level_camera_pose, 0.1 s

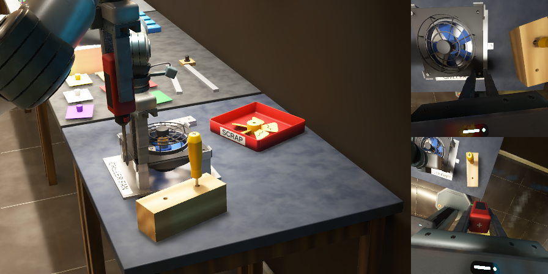R -167 420 1111, 0 100 0, 50 0 -86, 42. L -173 688 1382, 0 100 0, 46 0 -89, 23. Base. Camera 777, -1 42 91, 100 3 0
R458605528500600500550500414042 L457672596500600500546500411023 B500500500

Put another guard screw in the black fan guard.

R458605528500600500550500414031 L457671595500600500546500411023
